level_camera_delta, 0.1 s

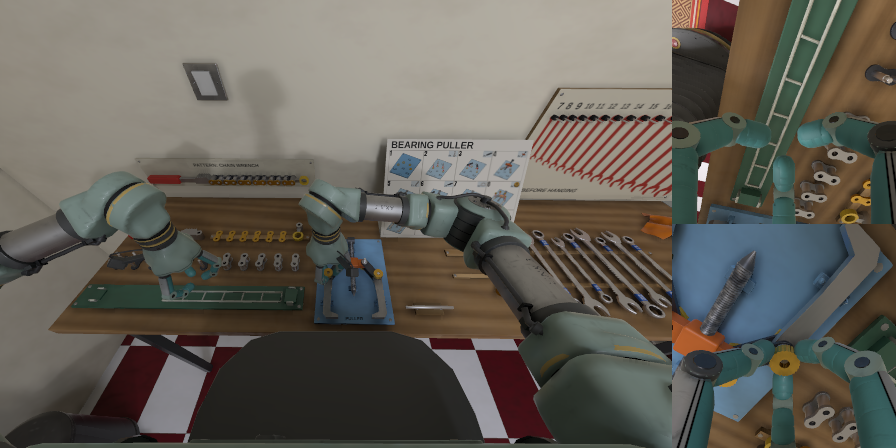R -19 512 311, 0 100 0, -99 0 -12, 20, tips 0 -17 147, 16 10 146, -16 8 146. L -320 466 261, 0 100 0, -75 0 66, 24, tips 0 20 133, 17 -10 133, -17 -10 133. Base. Head 0 46. Camera 566, 0 73 69, 100 0 0

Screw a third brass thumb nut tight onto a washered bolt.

R500500500500451500503t500498500i502501500m498501500 L500500500500500500499t500500500i500500500m500500500 B500500500
